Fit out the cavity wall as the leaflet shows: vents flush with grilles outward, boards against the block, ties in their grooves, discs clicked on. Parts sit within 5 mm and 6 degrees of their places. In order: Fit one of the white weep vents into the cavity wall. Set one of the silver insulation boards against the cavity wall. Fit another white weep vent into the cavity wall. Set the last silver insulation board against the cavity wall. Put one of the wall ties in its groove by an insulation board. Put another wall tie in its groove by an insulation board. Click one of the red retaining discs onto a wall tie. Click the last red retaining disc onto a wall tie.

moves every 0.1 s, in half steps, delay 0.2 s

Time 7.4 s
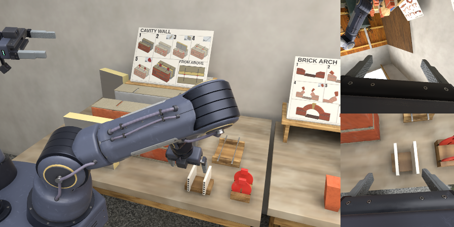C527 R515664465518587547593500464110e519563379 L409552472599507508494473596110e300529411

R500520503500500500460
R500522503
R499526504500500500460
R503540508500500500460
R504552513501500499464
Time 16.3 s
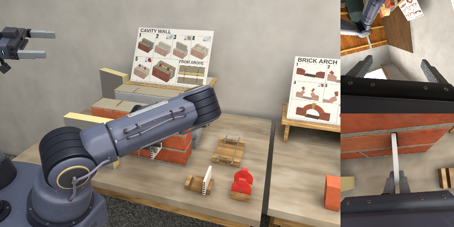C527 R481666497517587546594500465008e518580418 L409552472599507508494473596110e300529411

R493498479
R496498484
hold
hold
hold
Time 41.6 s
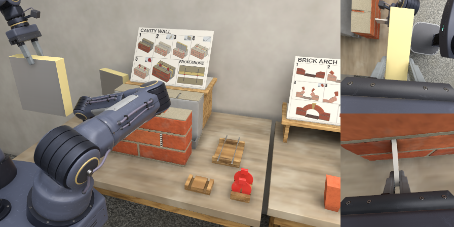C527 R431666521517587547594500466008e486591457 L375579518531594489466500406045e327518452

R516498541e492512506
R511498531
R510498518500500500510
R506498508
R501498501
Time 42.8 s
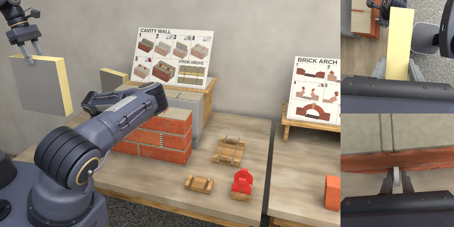C527 R435666532517587546594500465018e484593458 L375579518531594489466500406045e327519452

R487500462
R487500465
R493498476
R497498489
R500498494
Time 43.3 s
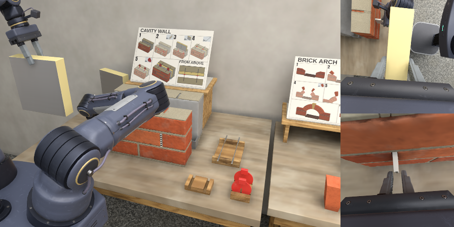C527 R432666525517587546594500465018e485591457 L375579518531594489466500406045e327519452

hold
R500498497500500500482
hold
hold
hold
hold
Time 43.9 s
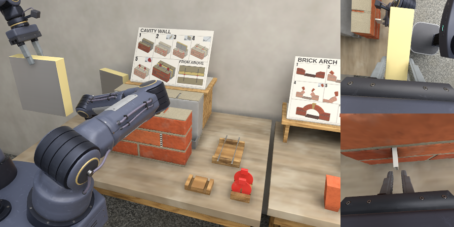C527 R432666523517587546594500465011e485591457 L375579518531594489466500406045e327519452

hold
R501498504
R506498514e499510501
R510498524
R513500530
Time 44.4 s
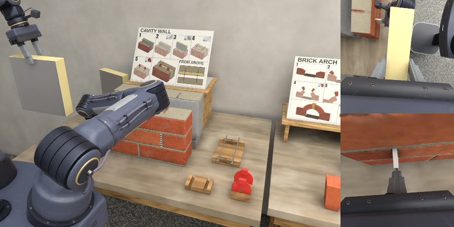C527 R432666524517587546594500465000e485591457 L375579518531594489466500406045e327519452

R513498532
R511498528
R510498518
hold
hold
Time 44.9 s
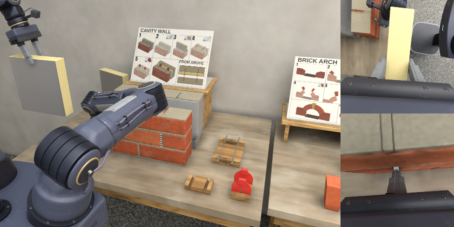C527 R435666532517587546594500465000e484592458 L375579518531594489466500406045e327519452

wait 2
R496498487
R491498472
R488500441e521500487
R497500421500498500510
R531502418499496501507
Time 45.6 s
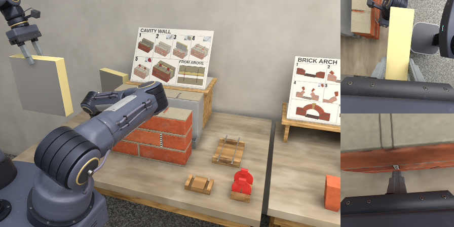C527 R434666530517587546594500466000e484592458 L375579518531594489466500406045e327519452

R572504430496494501510
R597506442496492501500e583488427
R604504449496490501504e582484418
R607504451496490501500e577482411
R609504453494490500509e567480409
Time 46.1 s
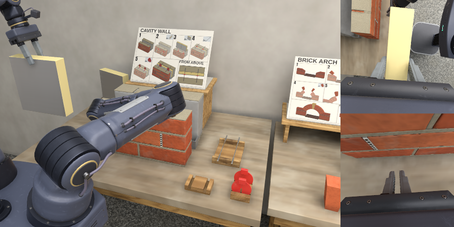C527 R446667512514588546595500470008e499589446 L375579518531594489466500406045e327519452

R607504454496490499500
R606506453497490500504
R604504454496490501500
R607504454496490501504e532478411
R606504456496490501500e524482419
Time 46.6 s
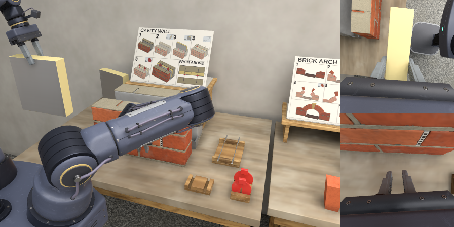C527 R473669500510589544598500479022e516583423 L375579518531594489466500406045e327518452

R602504454496490501505e517480426
R603504456496490499500e514484429
R604504454496490499504e512496431
R603504456496490501500e510502436
R603504456496490501504e508510441
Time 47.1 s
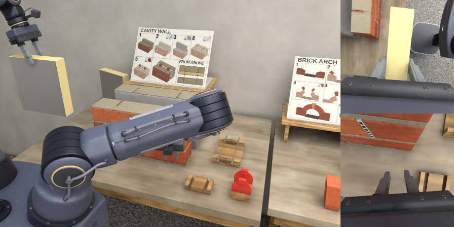C527 R501670488505591541599500488031e522578401 L375579518531594489466500406045e327519452

R596504457497490500500e507518448
R587502460497492500500e507526453
R564502473497494500500
R540500483499496499500
R517500491
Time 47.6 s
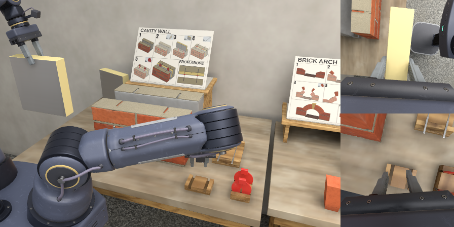C527 R527671477501593538600501496039e524581386 L375579518531595489466500406045e327519453

hold
hold
hold
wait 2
R497498500
hold
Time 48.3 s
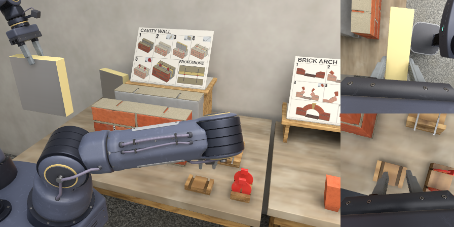C527 R533672475501593537600500498039e525582383 L375579518531595489466500406045e327519453

R497498500
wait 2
B503501498
B512505493
B524511486
B536516479
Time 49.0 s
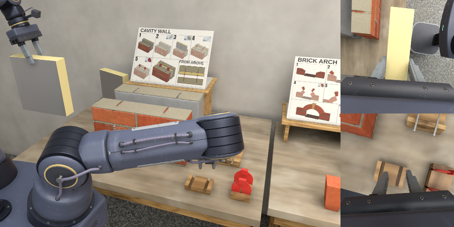C527 R533671475501593537600500497039e525582384 L376578518531595489465500406045e327519453

B546520473
B554522468
B557523466
B558524465
B555523467
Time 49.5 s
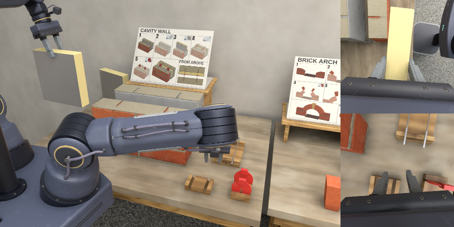C527 R541672487504593537599500488039e524582394 L389579544529595486457500410045e333519480

B549521471
L497496494501500499500 B542518475
B530513482
B518507490
hold
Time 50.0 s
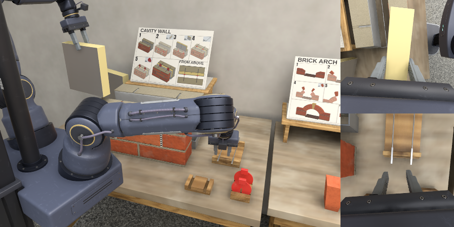C527 R552672498508593536597500477039e525582408 L406579572528594483447500415045e345519514

B500500499
B500501499
B502502499
B504502498
B505502497
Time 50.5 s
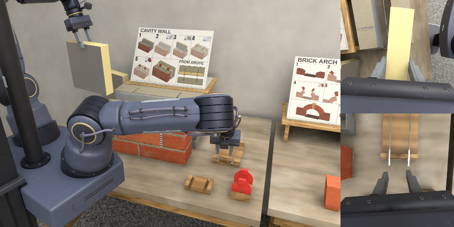C527 R553671498509593536597500476039e526582410 L409578574528594483446501416045e347518520

B505502497
B505502497
B506503496
B507503496
B508503496
